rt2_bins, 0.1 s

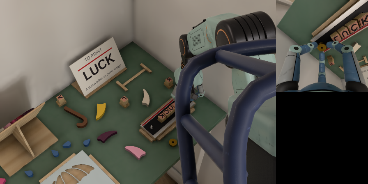R 448 -208 55, 0 0 -100, 90 43 0, 30, tips 0 -23 146, 20 11 146, -20 12 146. Camera -45 441 1152, 45 -39 -80, -65 -76 1

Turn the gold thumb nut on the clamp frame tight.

0 128 128 128 128 127 172 200 128 128 128 128 128 128 128 128 128
